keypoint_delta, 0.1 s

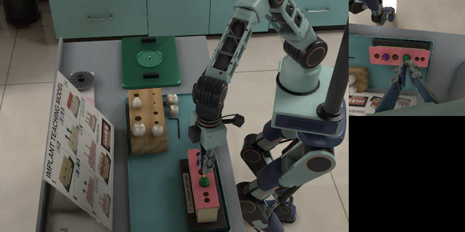R 85 1144 942, -1 100 -1, 42 0 -91, 9. Camera 1318, 0 71 71, 100 0 0

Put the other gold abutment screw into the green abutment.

R500506500503500492496500508
